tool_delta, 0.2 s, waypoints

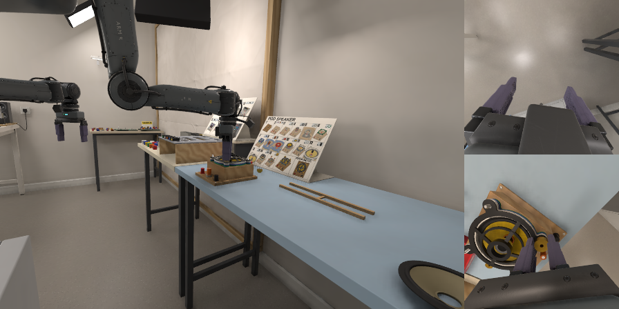R -14 154 801, 0 100 0, -15 0 -99, 25. L -713 130 946, 0 100 0, 100 0 -1, 94. Camera 1055, 1 18 98, 100 -4 0

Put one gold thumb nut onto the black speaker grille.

R500500501500500551475 L500500500
